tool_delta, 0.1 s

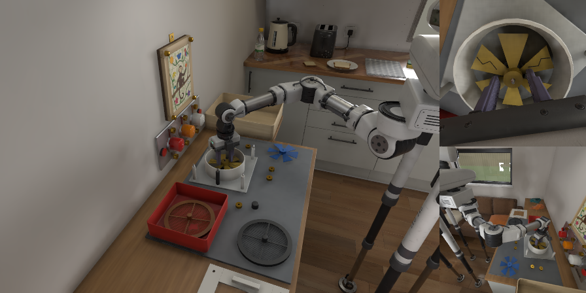R 19 737 967, -1 100 0, 89 0 45, 46. Base. Camera 798, 0 57 82, 100 0 0

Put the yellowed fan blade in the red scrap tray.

R500500500500500500460 B500500500
